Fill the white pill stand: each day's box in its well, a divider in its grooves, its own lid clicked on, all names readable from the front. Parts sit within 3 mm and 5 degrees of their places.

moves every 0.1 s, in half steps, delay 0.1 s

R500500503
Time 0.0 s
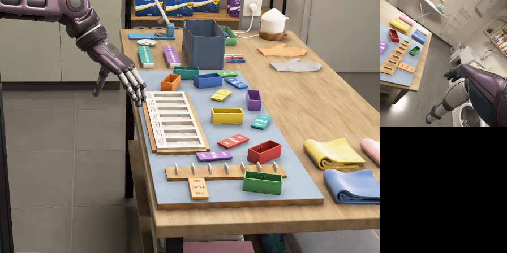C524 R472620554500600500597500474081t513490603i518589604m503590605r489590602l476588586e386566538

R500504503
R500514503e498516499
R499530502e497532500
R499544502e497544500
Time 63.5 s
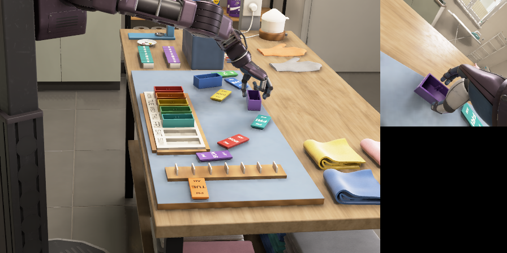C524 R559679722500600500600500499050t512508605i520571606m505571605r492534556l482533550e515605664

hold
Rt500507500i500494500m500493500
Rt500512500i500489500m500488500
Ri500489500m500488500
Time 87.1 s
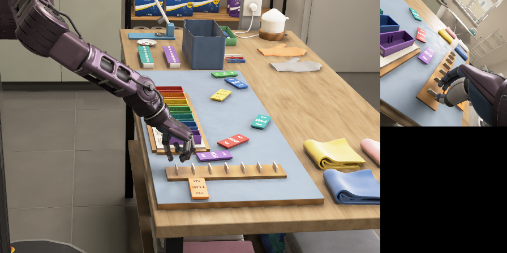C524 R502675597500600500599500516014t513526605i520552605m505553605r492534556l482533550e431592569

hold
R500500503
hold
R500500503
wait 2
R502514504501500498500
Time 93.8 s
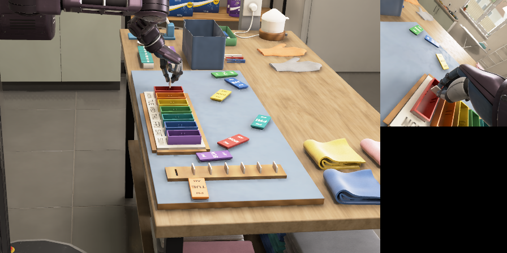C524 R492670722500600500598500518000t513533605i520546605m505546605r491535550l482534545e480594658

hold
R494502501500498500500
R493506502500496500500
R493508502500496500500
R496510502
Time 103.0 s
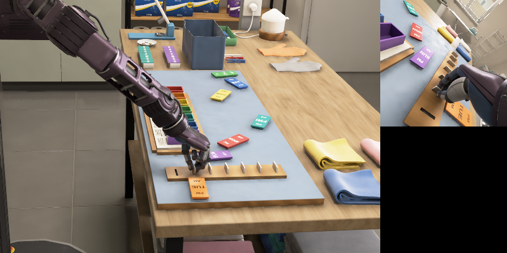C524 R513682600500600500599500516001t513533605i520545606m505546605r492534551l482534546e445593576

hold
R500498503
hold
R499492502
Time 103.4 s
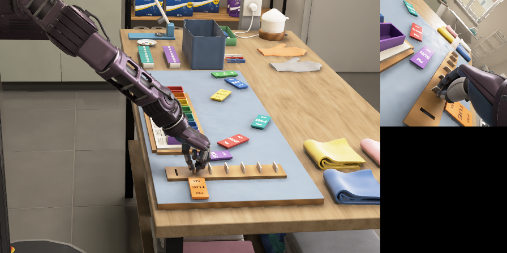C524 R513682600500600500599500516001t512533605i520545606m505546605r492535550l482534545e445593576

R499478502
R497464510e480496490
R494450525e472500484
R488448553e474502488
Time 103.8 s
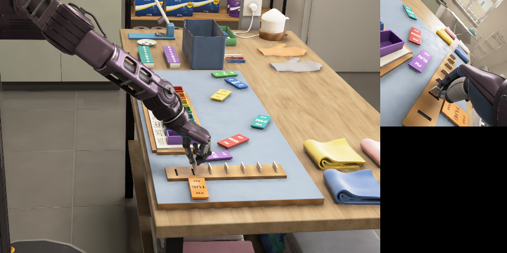C524 R513677601500600500599500516001t512533605i520545606m505546605r492535550l482534545e443592575

R483452582
R481468603
R479484612t500506498i499497498
R479496612
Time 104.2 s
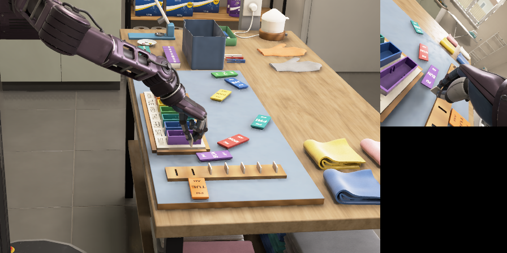C524 R510668618500600500599500516001t512533605i520545606m505546605r492535550l482534545e441592574

R480500610e554504535
R479500612500498500500e562504547
R479498612
R477500610
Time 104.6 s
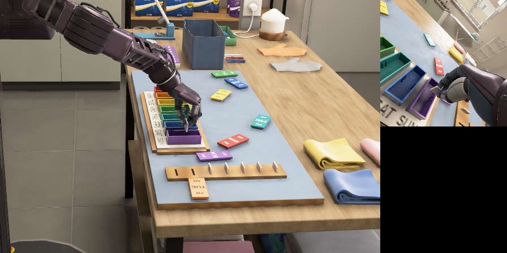C524 R506668640500600500599500517001t512533604i520546605m505546605r492535550l482534545e452594581

R477500610
R479500609
R479500612e561512583
R479498612e559504594
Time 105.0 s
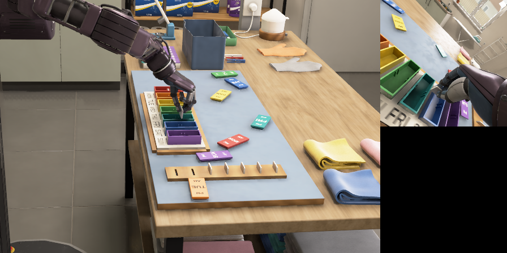C524 R503668662500600500599500517001t512533604i520546605m505546605r492535550l482534545e465597595

R478498613e555502601
R476500612500498500500e545508604
R477500610e540490610
R477500608e533478622
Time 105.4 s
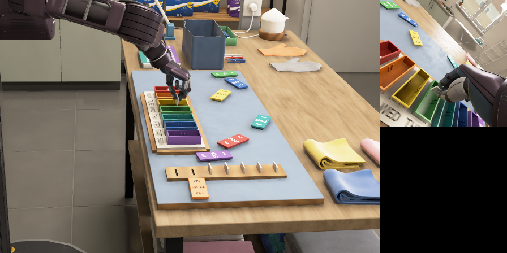C524 R498668685500600500598500517001t512533604i520546605m505546605r492535550l482534545e476599615

R480500607e524468628
R481502593e513468610
R484506568e504480585
R490506540
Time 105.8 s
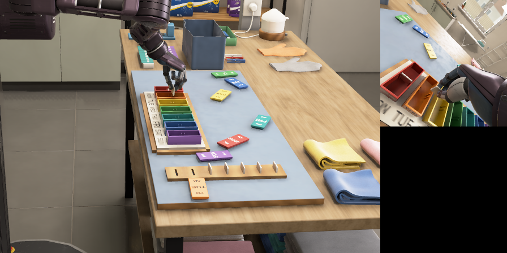C524 R495669705500600500598500518001t512533604i520546605m505546605r492535550l482534545e482593639

R495502516
hold
R497500500
hold
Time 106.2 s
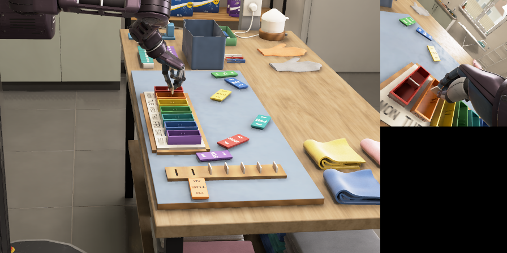C524 R494670708500600500598500518001t512533604i520546605m505546605r492535550l482534545e482593645

hold
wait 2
R497500500m500497498
hold
R497500500
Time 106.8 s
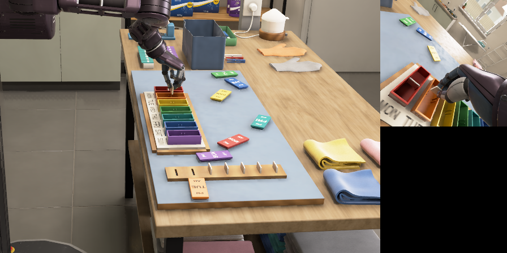C524 R494670708500600500598500518000t512533604i520546605m505546605r492535550l482534545e482593645

hold
hold
R497504500500502500500
R494510501500504500500
R494516501
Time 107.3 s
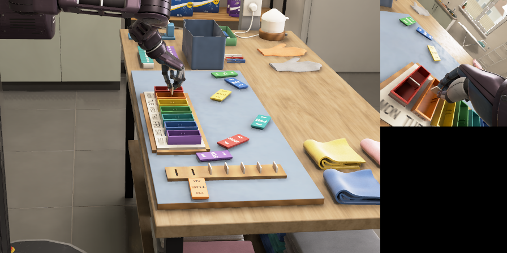C524 R494670708500600500599500517000t512533604i520546605m505546605r492535550l482534545e482593645

R497522500
R499524502
R497526500
R497524500
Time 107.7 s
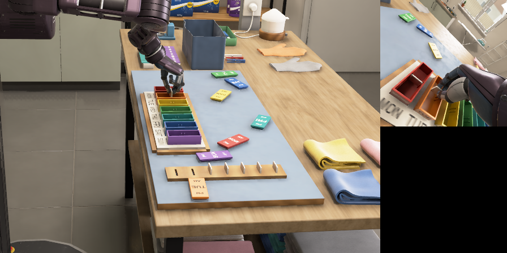C524 R494674708500600500599500516000t512533604i520546605m505546605r492535550l482534545e481597646

R499524502
R499518502
R499512502
hold
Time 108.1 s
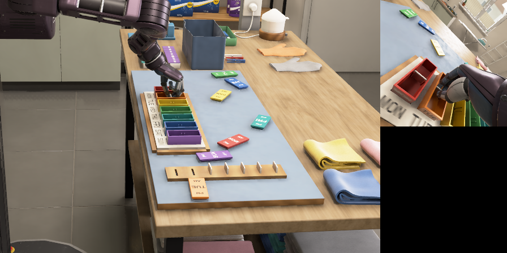C524 R494679708500600500599500516000t512533604i520546605m505546604r492535550l482534545e481600647

hold
hold
Rt500503499i500498500m500499500
Rt500499500i500499500m500499500
Rt500498500i500502500m500502500
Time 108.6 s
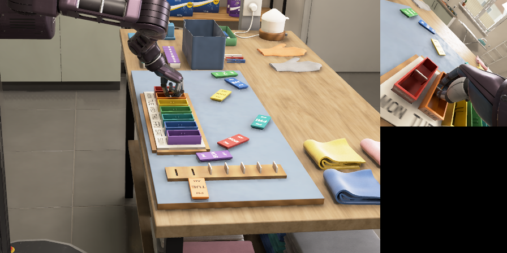C524 R494680708500600500599500516001t512532605i520546606m505546605r492535550l482534545e481601647

Rt500496500i500504500m500504500
Ri500504500
R497500500m500502500r500500501l500500501
Rr500499502
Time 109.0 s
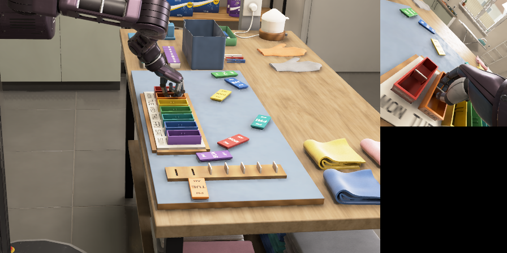C524 R494680708500600500599500516009t512528605i520550605m505550605r492535550l482534545e481601647

Rr500498503l500500501
R499492502m500501501l500500501
R499480502r500500502l500500501e503480500
R499466502l500500501
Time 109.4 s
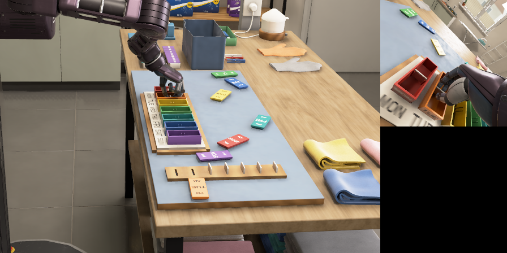C524 R494678708500600500599500516010t512528605i520550605m505551605r492533553l481534546e481600647

R496456502r500500501l501500501
R500460493t501498500i500502500m500502500r500500501l501500501
R505474476r500500501l500500501
R513490450i500502500l500500501e502480451
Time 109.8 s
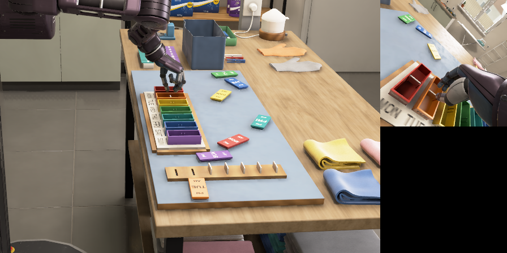C524 R494671707500600500599500516012t513527605i520551605m505552606r492533554l482534547e482595645

R522496421t500499500r500501501l500500501e498484426
R527498403l500500501e493482410
R529500394l500500501e485484399
R527498393
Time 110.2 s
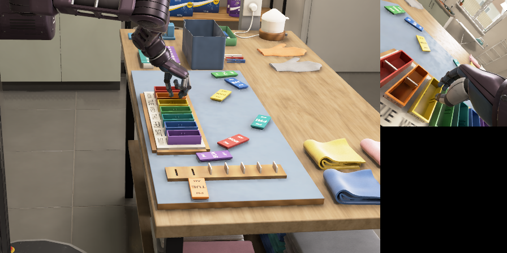C524 R500671688500600500599500516014t513526605i520552605m505553606r492534555l482534549e480591626

R527500393
R528500396
R529500394
R529498394
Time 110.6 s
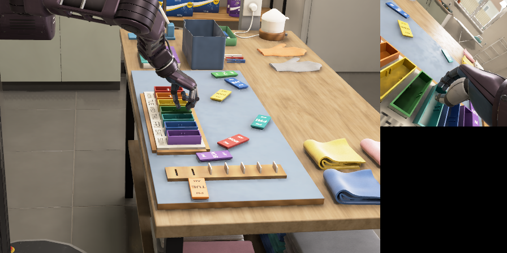C524 R505671668500600500599500516014t513526605i520552605m505553606r492534555l482534549e475589610

R529498394
R529500392
R529498394
R530498393
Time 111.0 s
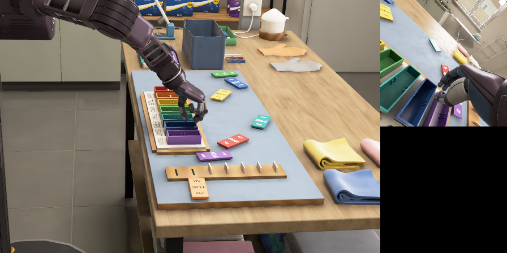C524 R511671643500600500599500516014t513526605i520552605m505553606r492534555l482534549e462588591

R530498393
R529500394
R529498394
R529504394
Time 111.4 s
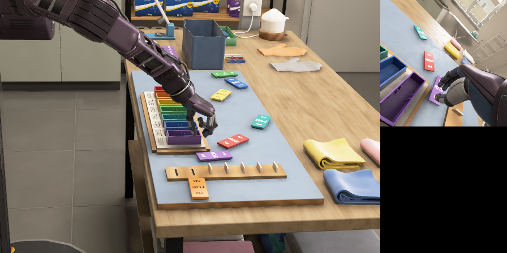C524 R517671624500600500599500516014t513526605i520552605m505553606r492534555l482534549e455587584

R531510396
R527518410498500499500
R519520434
R510516463
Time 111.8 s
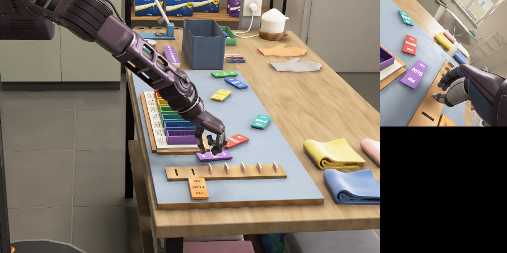C524 R522674604500600500599500516014t513526605i520552605m505553606r492534555l482534549e452586581

hold
hold
hold
hold
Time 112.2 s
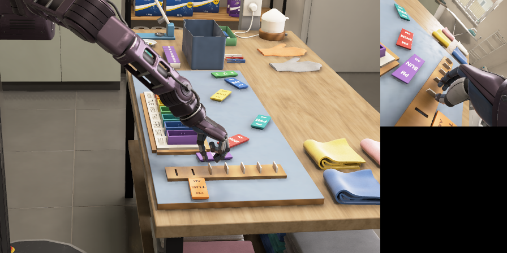C524 R523675601500600500599500516014t513526605i520552605m505553606r492534555l482534549e453587582

hold
R498500503
hold
hold
R498498503
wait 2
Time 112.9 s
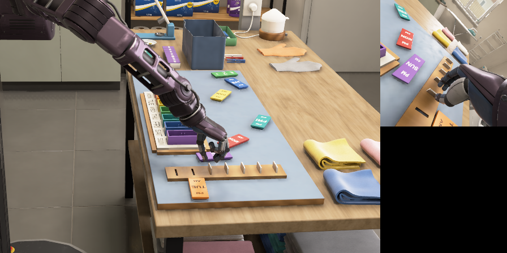C524 R523675601500600500599500516014t513526605i520552605m505553606r492534555l482534549e453587582

R499508504500498500500
R501516506e506518502
R501520506e506522502
R498520503
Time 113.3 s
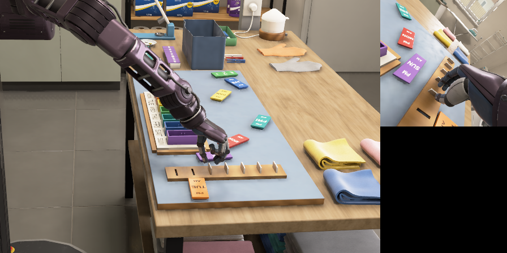C524 R524678601500600500599500517014t513526605i520552605m505553606r492534555l482534549e453588582

R498518503
R499516502e502522501
R499510502e500514500
Re498506499
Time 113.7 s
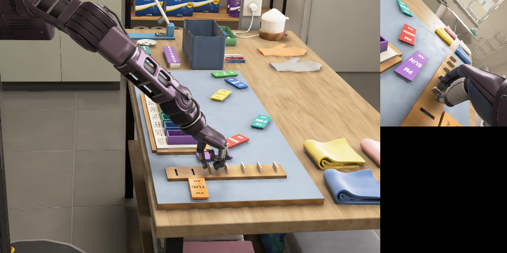C524 R524682602500600500599500517014t513526605i520552605m505553606r492534555l482534549e454592582

hold
Rt500505500i500494500m500494500l501499501
hold
Rt500505500i500494500m500494500
Rt500505500i500494500m500494500
